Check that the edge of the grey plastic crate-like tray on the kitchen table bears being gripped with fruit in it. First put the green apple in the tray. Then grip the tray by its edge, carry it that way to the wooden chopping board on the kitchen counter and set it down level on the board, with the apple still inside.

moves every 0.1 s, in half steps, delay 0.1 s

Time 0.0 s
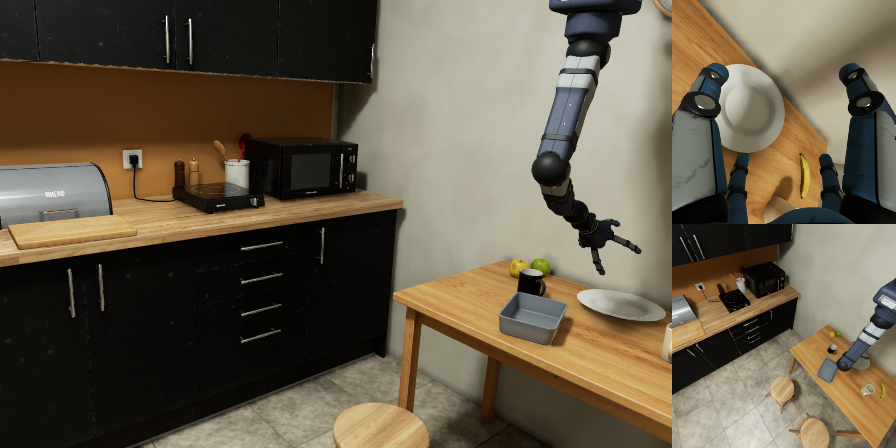C515 R725613643573553543559484421150t500414647i586500647m500586647r414500647e639544577

hold
B501502500
B503509500
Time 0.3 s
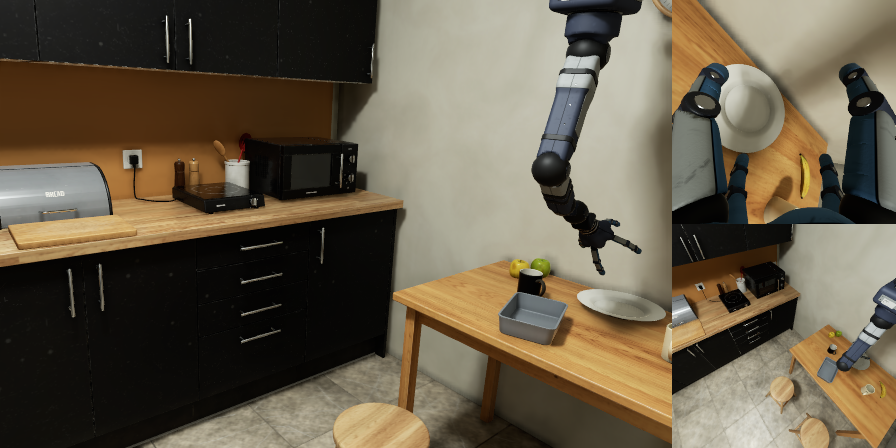C515 R725613643573553543559484421150t500414647i586500647m500586647r414500647e639544577

B506518500
B510528500
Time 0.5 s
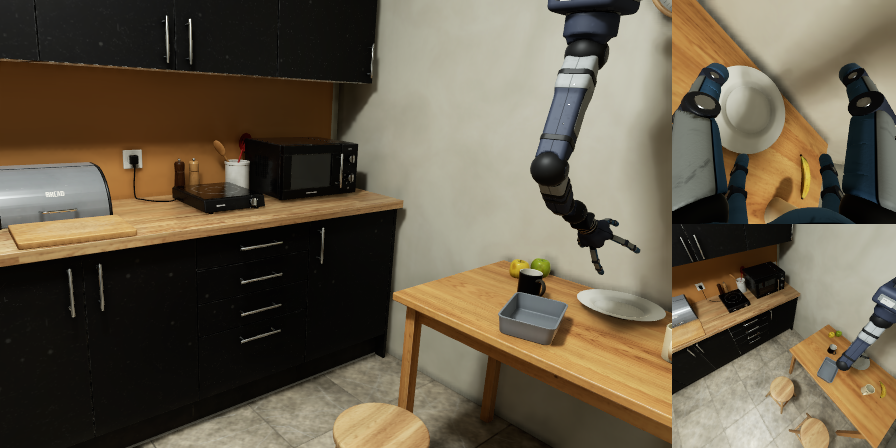C515 R724613646573553543559484421150t500414647i586500647m500586647r414500647e639544578

B513536500
B515544500
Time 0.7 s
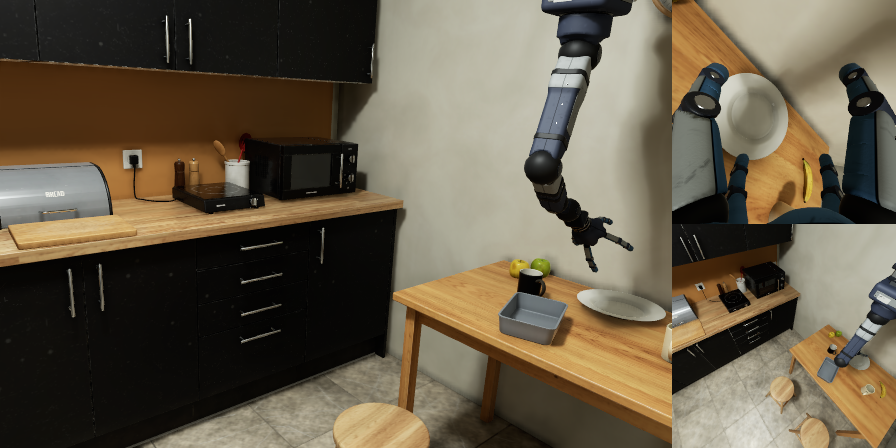C515 R721613652573553543559484421150t500414647i586500647m500586647r414500647e637544584

B517551500
B519556500
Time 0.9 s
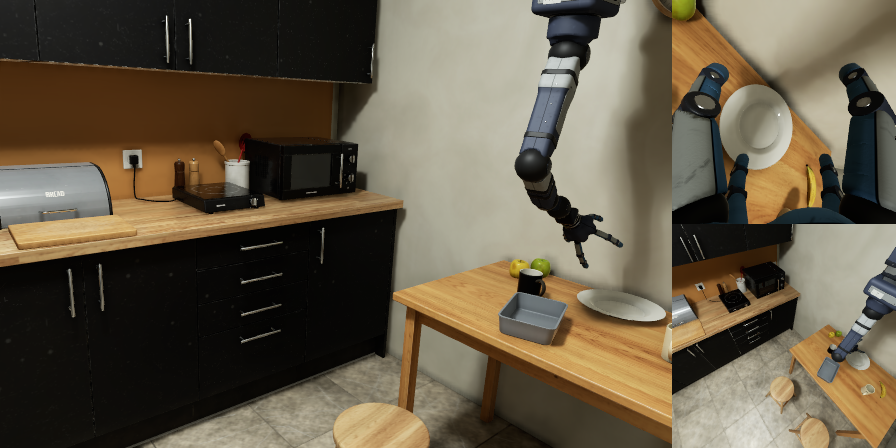C515 R718613662573553543559484421150t500414647i586500647m500586647r414500647e633544593

B521560500
B522563500
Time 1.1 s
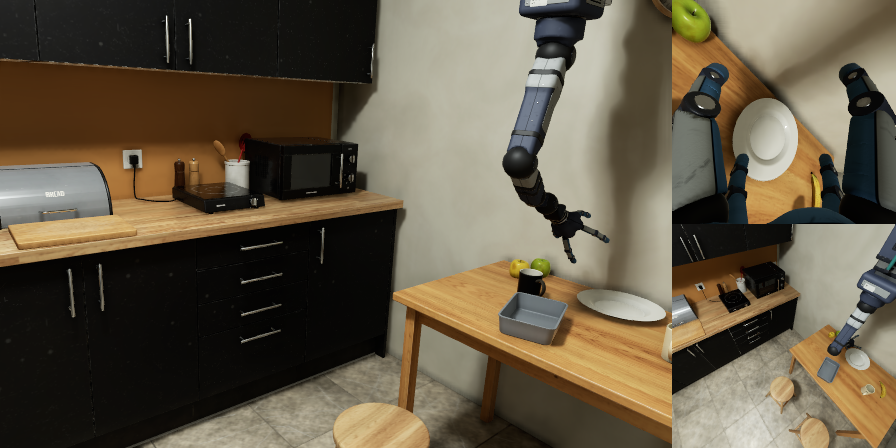C515 R713613675573553543559484421150t500414647i586500647m500586647r414500647e629544605

B523565500
B523566500
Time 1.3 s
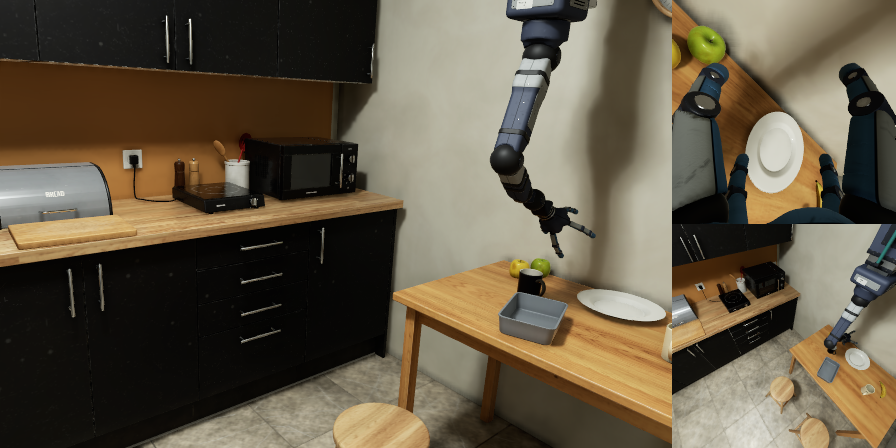C515 R708613688573553543559484421150t500414647i586500647m500586647r414500647e624544618

B522565500
B521563501
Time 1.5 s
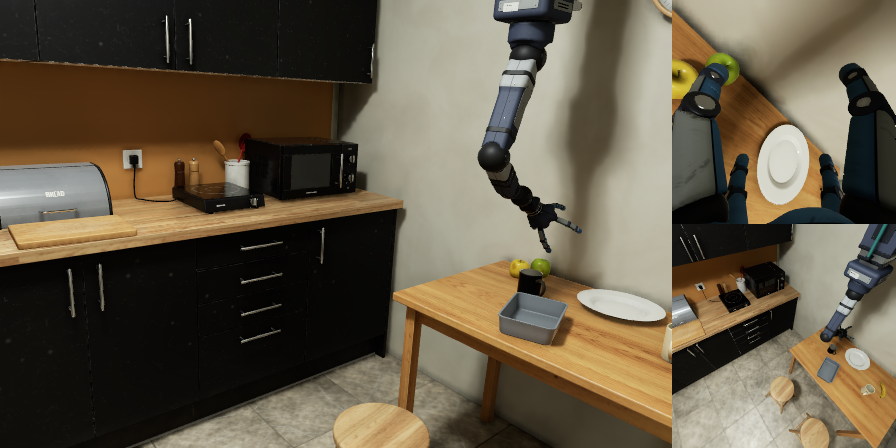C515 R703613703573553543559484421150t500414647i586500647m500586647r414500647e619544633

B521559501
B519554500
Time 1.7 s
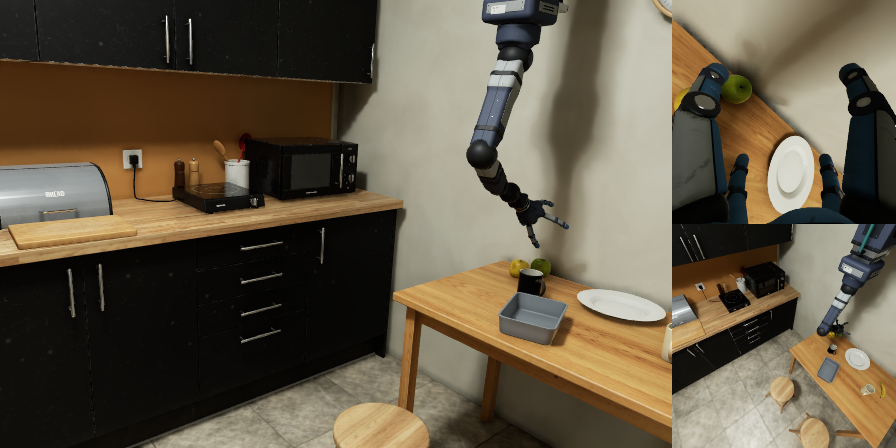C515 R698613716573553543559484421150t500414647i586500647m500586647r414500647e613544646

B517548500
B514542500
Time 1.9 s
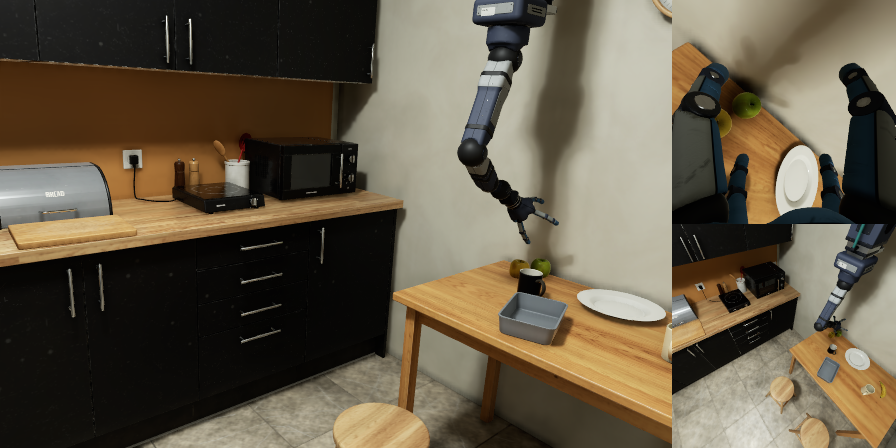C515 R694613727573553543559484421150t500414647i586500647m500586647r414500647e609544658

B512535500
B509526500
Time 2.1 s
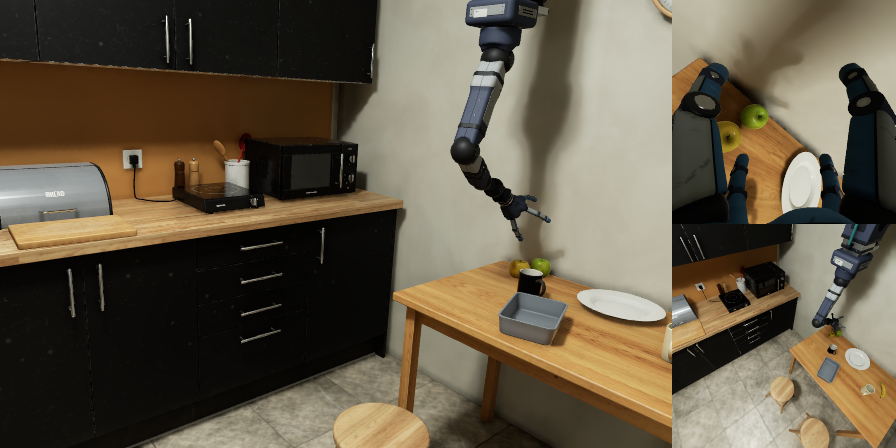C515 R690613736573553543559484421150t500414647i586500647m500586647r414500647e606544667

B506517500
hold
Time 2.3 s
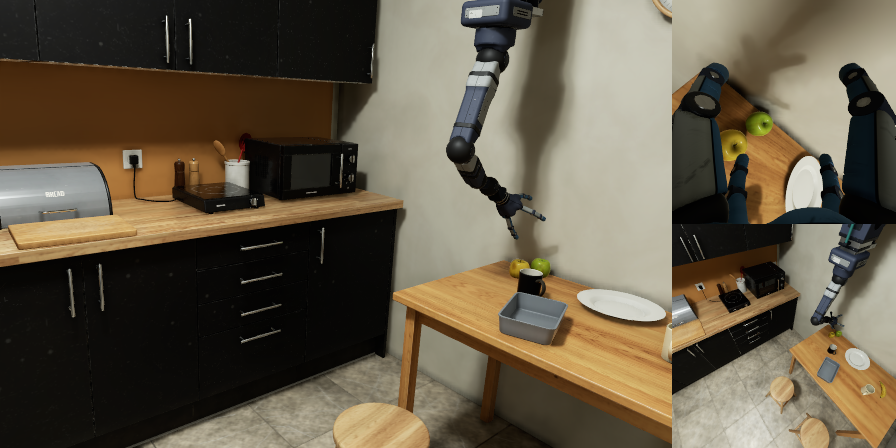C515 R688613741573553543559484421150t500414647i586500647m500586647r414500647e603544673

hold
hold
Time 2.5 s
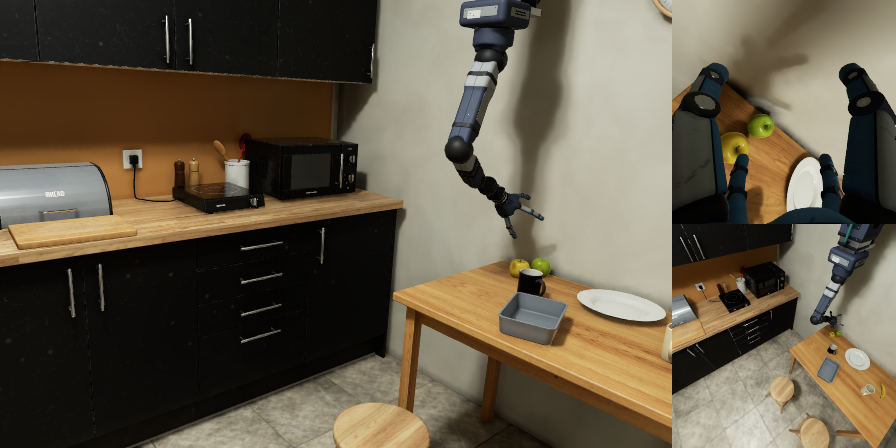C515 R688613742573553543559484421150t500414647i586500647m500586647r414500647e603544675

hold
hold
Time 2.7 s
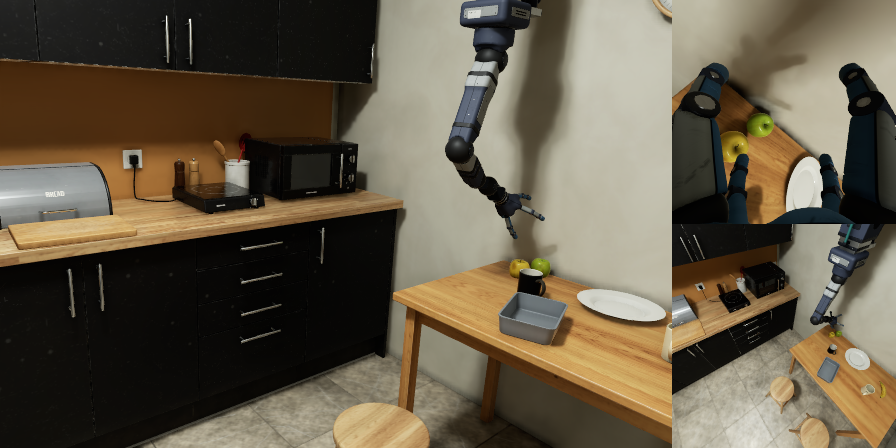C515 R688613742573553543559484421150t500414647i586500647m500586647r414500647e603544675

hold
R500508500e500508500
R500524500e500524500
R500538500e500538500
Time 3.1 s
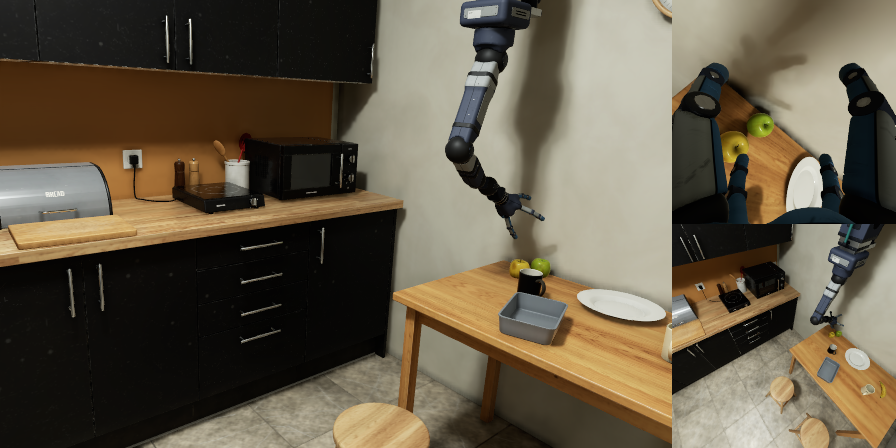C515 R688614742573553543559484421150t500414647i586500647m500586647r414500647e603545675

R500542500e500542500
R500536500e500538500
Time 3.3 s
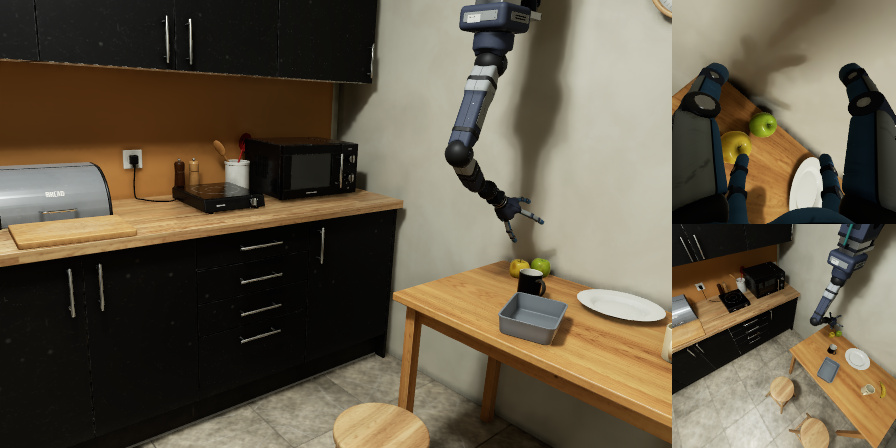C515 R688618742573554543559484421150t500414647i586500647m500586647r414500647e603549675

R500522500e500526500
hold
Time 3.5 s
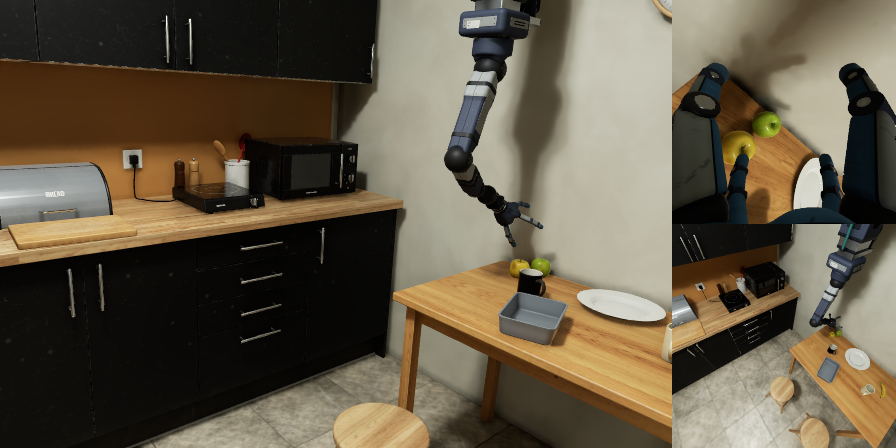C515 R688622742573553543559484421150t500414647i586500647m500586647r414500647e603553675

hold
hold
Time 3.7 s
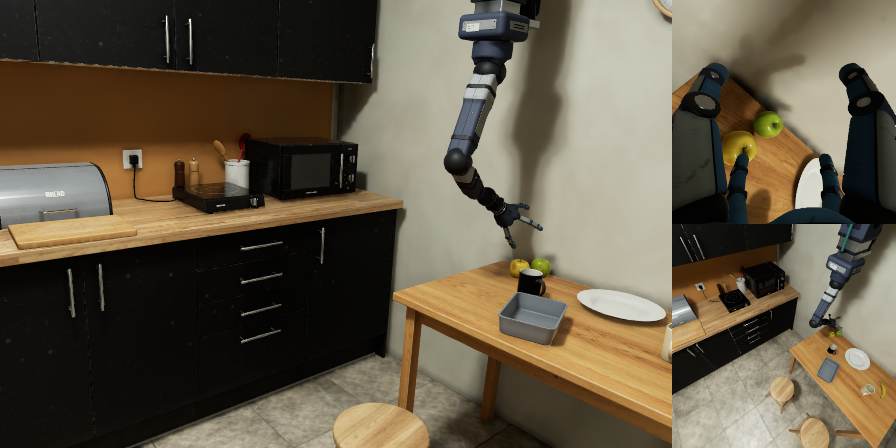C515 R688623742573553543559484421150t500414647i586500647m500586647r414500647e603554675

hold
R502506500502504504500t500502500i499500500m500499500r501500500e462502543
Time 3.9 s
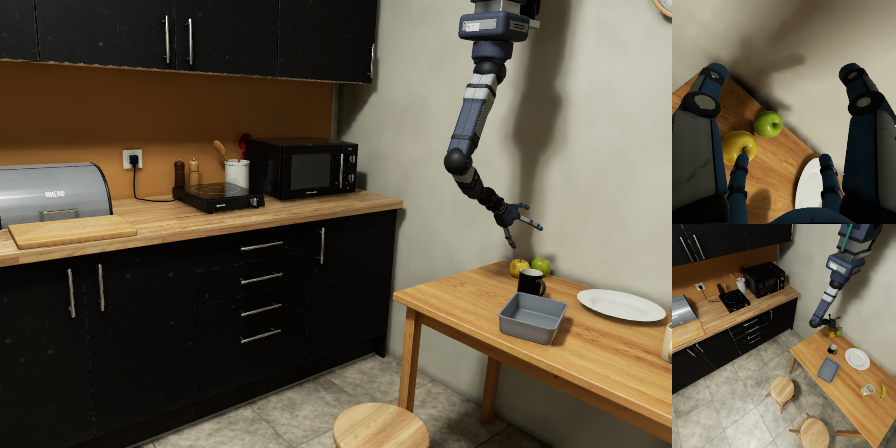C515 R688623742573553543559484421150t500414647i586500647m500586647r414500647e603554675

R508506501503506508500t500505500i495500500m500495500r505500500e434506589
R514504503507510511500t500508500i492500500m500492500r508500500e457508583
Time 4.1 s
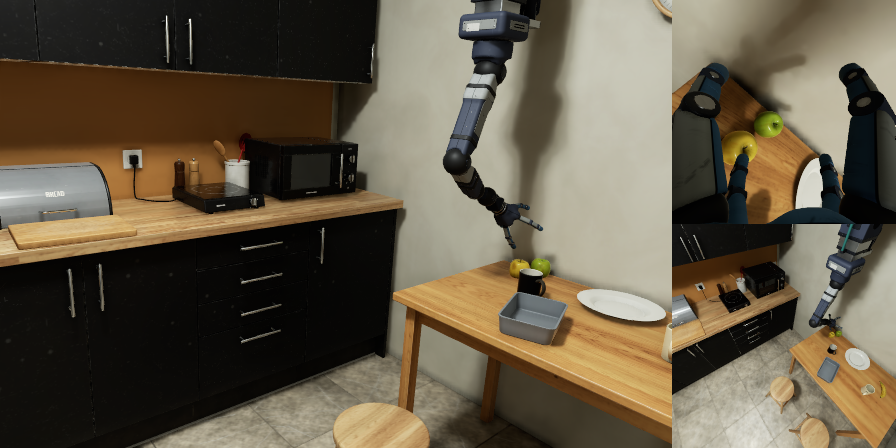C515 R688624741573554543558485420150t500415647i585500647m500585647r415500647e600554678

R520506500509514515500t500510500i490500500m500490500r510500500e495508540
R520510500510518519500t500510500i490500500m500490500r510500500
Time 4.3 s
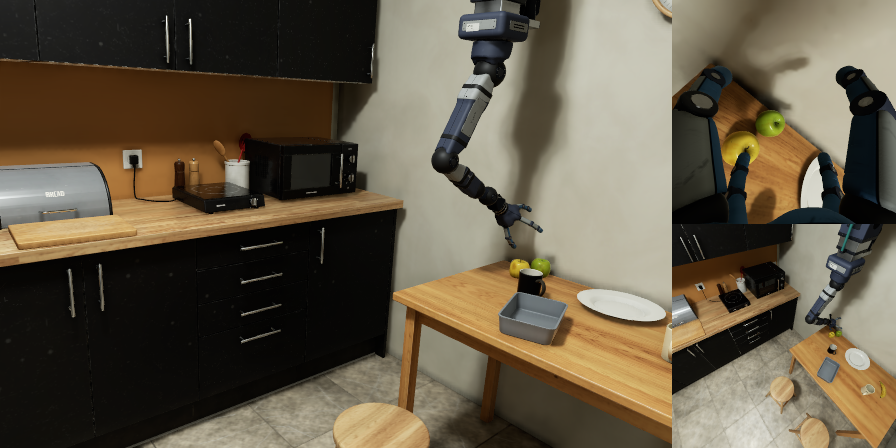C515 R690624742572556541556489418145t500419647i581500647m500581647r419500647e594555688

R522512500512520523500t500508500i489500500m500489500r511500500
R522512500512522523500t500506500i496500500m500496500r504500500
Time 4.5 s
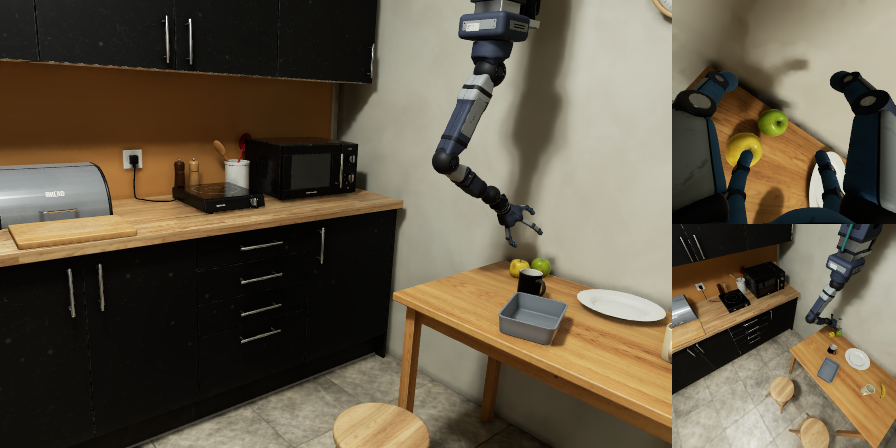C515 R692625742571559539551496414132t500426647i574500647m500574647r426500647e596556688

R520510500512524523500t500505500i496500500m500496500r504500500
R520510498512524523500t500497500i497500500m500497500r503500500
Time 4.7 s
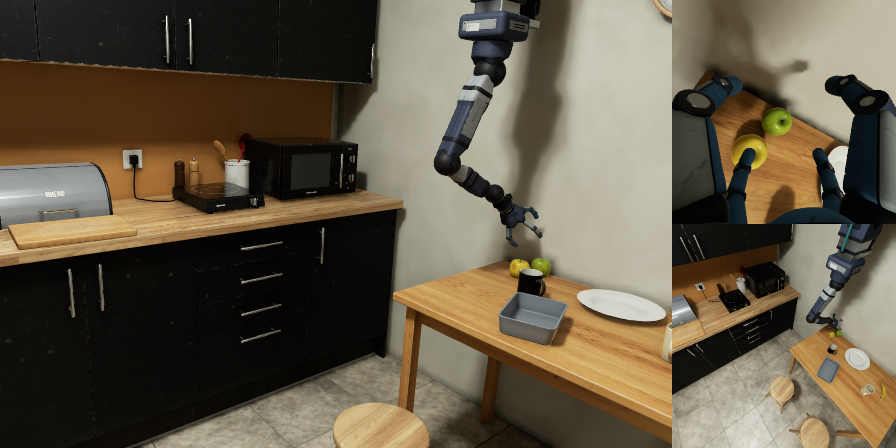C515 R694627742568563536543504410122t500431647i569500647m500569647r431500647e598557691

R520510500512524523500t500504501i483500500m500483500r517500500
R518512500512524523500t500498500i500500499m500500499r500500499
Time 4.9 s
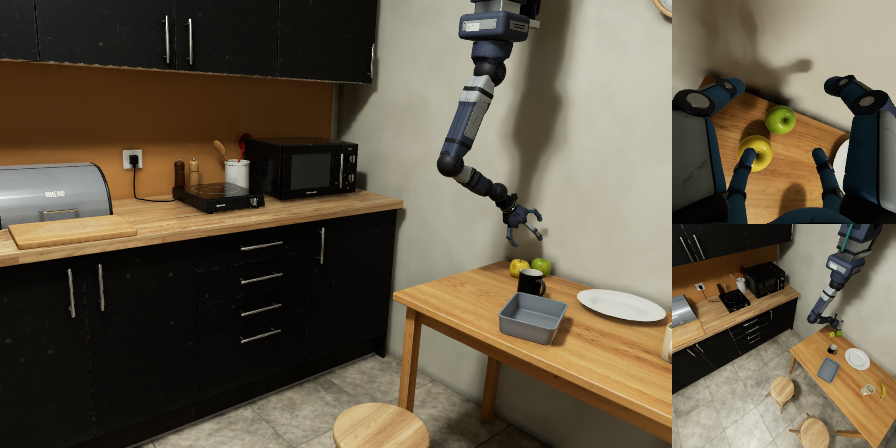C515 R696628741566568533535512407120t500432647i568500647m500568647r432500647e601558692

R518512500512524523500t500503499i502500499m500502499r498500499
R518512500510524523500
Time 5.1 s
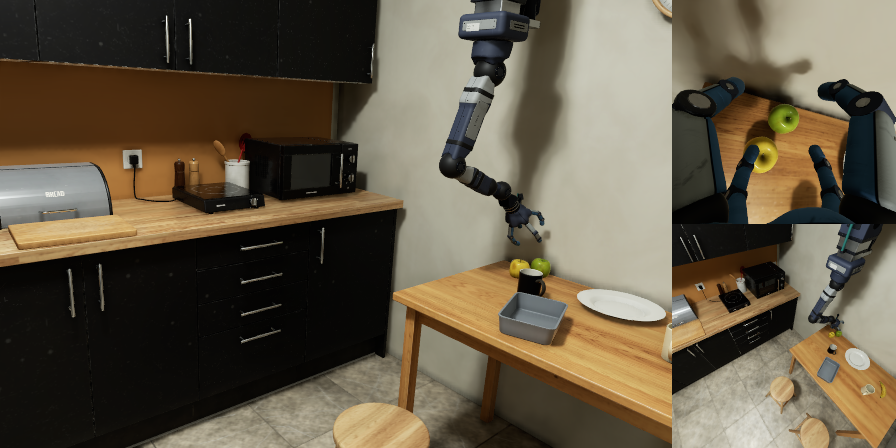C515 R698629741563572531525519405111t500433648i560500647m500560647r440500647e603560694

R518512498510526521500
R518510498510526521500i501500500m500501500r499500500
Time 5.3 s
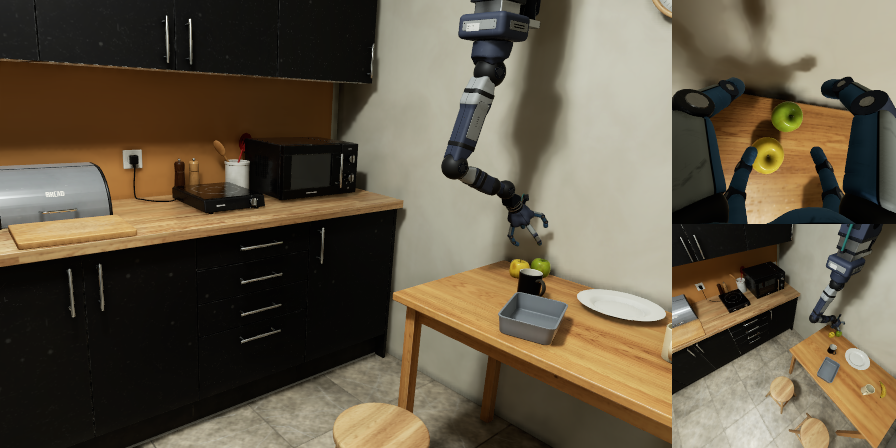C515 R700631741559576528514525404116t500433647i565500646m500565646r435500646e606561696

R518512500510526521500
R518512500508526521500
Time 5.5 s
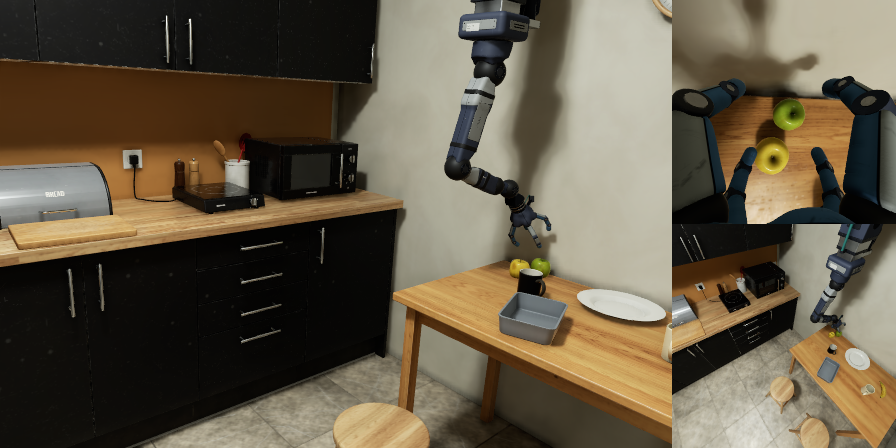C515 R702632741556579526503529404116t500434646i566500646m500566646r434500646e609562698

R518514498508528521500
R520514498508528521500
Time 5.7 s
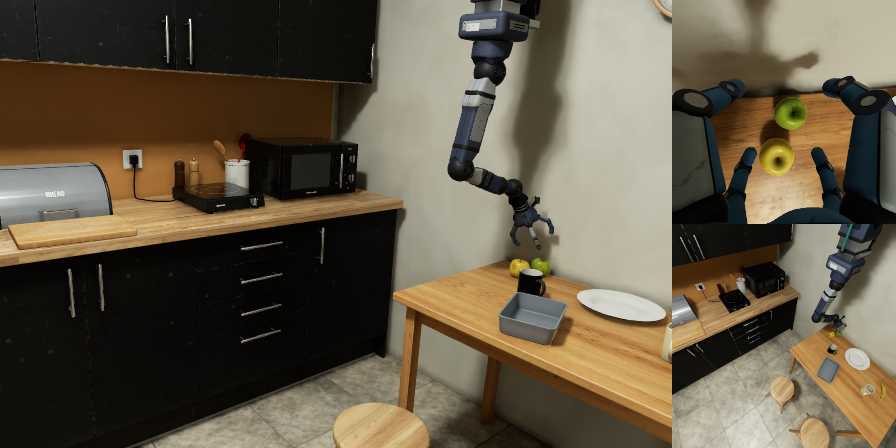C515 R704634740552582523491532406116t500434646i566500646m500566646r434500646e612563700

R520514498508528519500
R518514500507526517500
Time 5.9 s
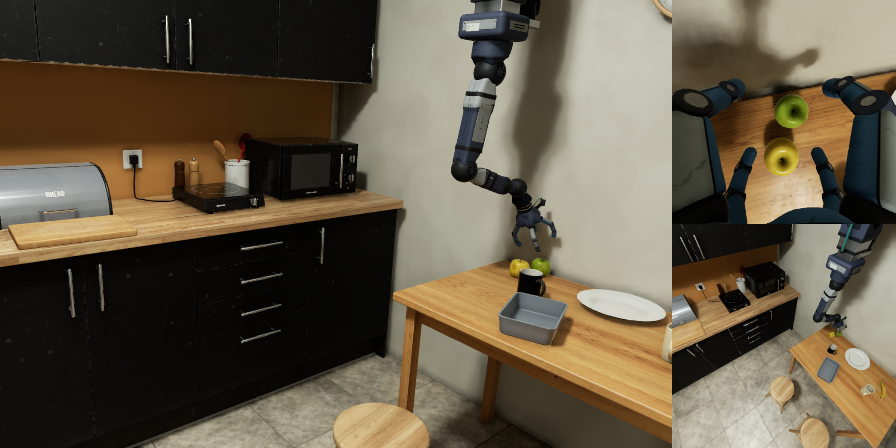C515 R706635740548585521478534409116t500434646i566500646m500566646r434500646e616564702

R516514499505522514500
R514512499503516510500
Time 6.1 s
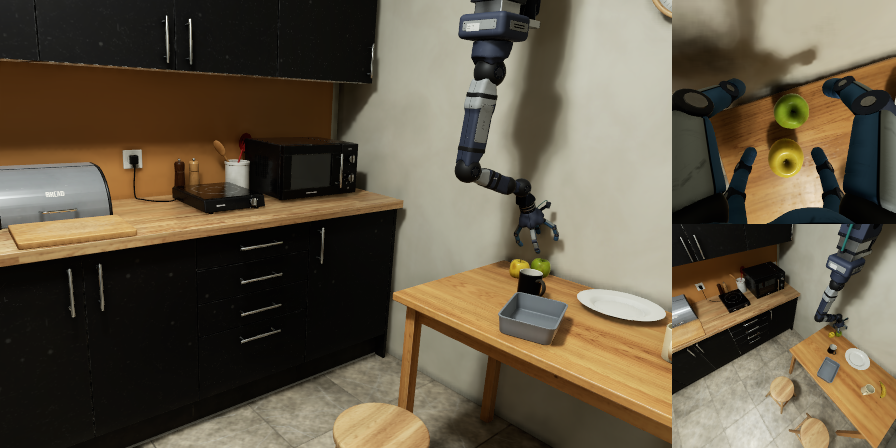C515 R708637740545588518467535412116t500434646i566500646m500566646r434500646e620564703

R510508499501510508500
R506506499502506504500
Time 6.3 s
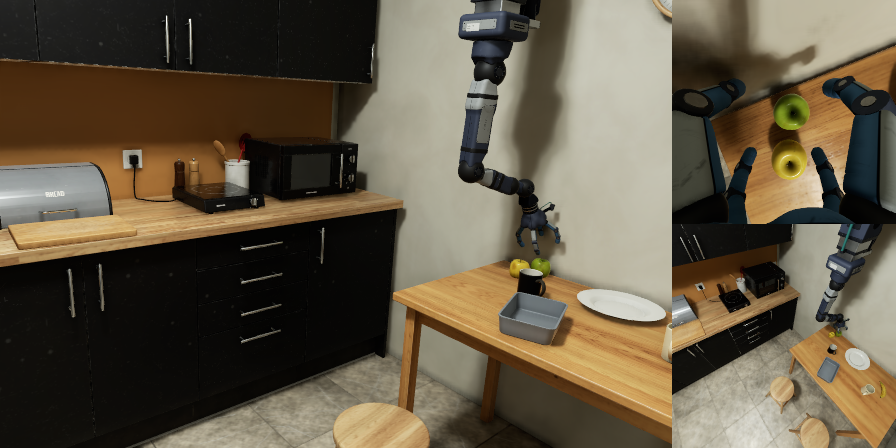C515 R709638740542589517460535415116t500434646i566500646m500566646r434500646e623565705

hold
R500500500500500500500
